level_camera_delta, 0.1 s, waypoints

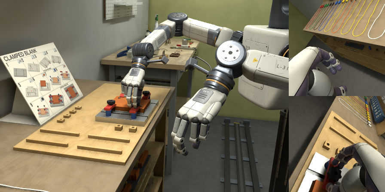R -24 409 1266, -1 100 -3, -34 -3 -94, 39, tips 15 20 124, 24 74 125, 6 74 125, -10 40 66, -21 39 59. L 111 327 704, -4 100 -1, 73 4 68, 32, tips 15 -23 124, 23 -70 126, 6 -70 125, -10 -40 66, -22 -39 59. Base. Camera 494, 1 29 96, 100 -3 0

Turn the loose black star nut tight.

R500499499499488500474t500511500i500488500m500488500r500500500l501500500 L500501499500500499499t500500500i500500499m500500500r500500500l500500499 B500500500
